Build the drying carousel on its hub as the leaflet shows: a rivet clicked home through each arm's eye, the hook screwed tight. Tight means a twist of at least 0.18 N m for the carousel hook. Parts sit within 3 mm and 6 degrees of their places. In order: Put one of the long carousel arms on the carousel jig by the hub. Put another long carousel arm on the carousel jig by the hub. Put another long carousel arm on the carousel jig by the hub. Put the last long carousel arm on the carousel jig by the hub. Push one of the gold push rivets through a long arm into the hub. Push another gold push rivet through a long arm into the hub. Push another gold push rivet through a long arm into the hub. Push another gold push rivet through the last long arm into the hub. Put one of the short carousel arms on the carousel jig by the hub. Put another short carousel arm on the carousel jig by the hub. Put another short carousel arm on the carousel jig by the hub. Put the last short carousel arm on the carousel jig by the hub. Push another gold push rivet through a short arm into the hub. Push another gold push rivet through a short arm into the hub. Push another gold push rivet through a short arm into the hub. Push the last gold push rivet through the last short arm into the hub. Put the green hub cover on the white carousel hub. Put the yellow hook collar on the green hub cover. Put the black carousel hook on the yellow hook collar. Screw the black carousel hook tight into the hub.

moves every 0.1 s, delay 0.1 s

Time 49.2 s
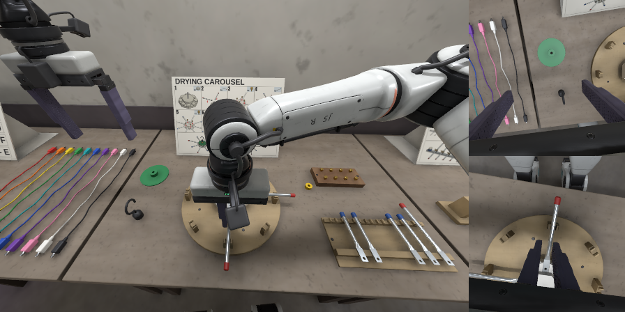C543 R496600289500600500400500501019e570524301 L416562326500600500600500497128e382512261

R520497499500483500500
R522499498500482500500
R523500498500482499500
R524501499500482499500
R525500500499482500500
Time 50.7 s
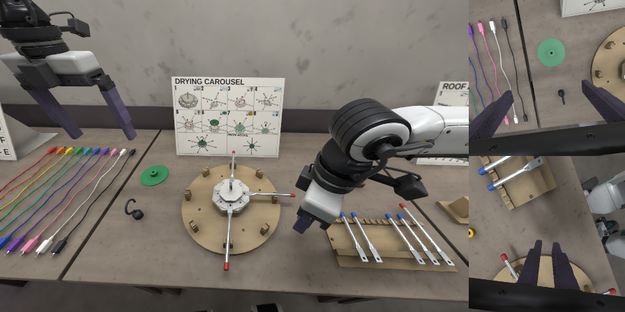C543 R539599288500600500445500417019e613532280 L416562326500600500600500497128e382512261

R532500499500482499500
R533500500500482499500
R533500498500482499500
R533500496500482499500
R532500497500482499500
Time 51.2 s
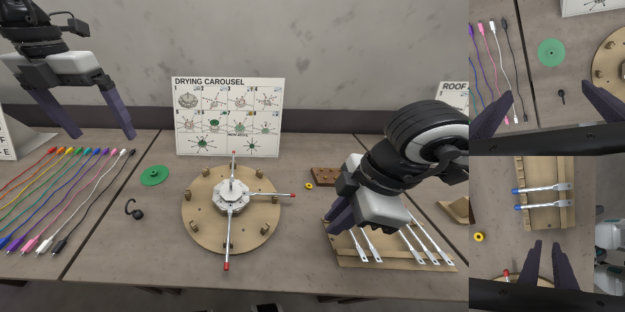C543 R556600288499600500477500403019e627536261 L416562326500600500600500497128e382512261

R529500499499483500500
R518500500499489500500
R506500500500496499500
hold
hold
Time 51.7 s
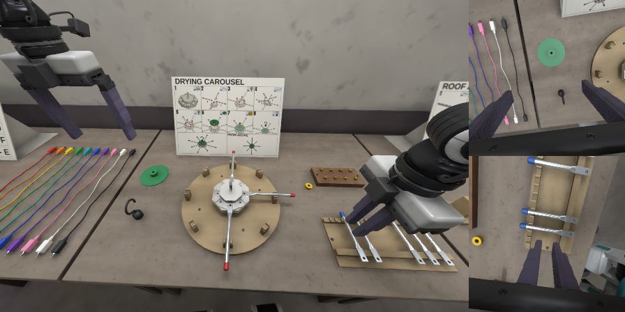C543 R568600287499600500500500400019e632539248 L416562326500600500600500497128e382512261

R514501500500492500500
R528501500500485500500
R533500500500482500500
R532500500500482500500
R532501500500482500500
